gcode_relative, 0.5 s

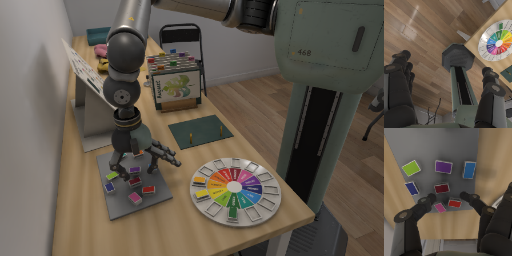R 569 -316 54, 1 0 -100, -83 56 -1, 44, tips 0 -32 145, 23 102 130, 0 30 147, -23 102 129. L 443 199 319, 0 0 -100, 0 -100 0, 126, tips 0 76 145, 23 -74 147, 0 -74 147, -23 -74 147. Base. Camera 886 87 515, -68 -48 -56, -56 83 -3

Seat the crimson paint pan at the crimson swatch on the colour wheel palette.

T1 G91 G1 X6.5 Y-8.8 Z-8.3 A0.2 B0.1 C5.0 S43.8
T1 M100 (index) 0.0 0.0 -1.2
T2 G91 G1 X-0.3 Y-0.2 Z0.2
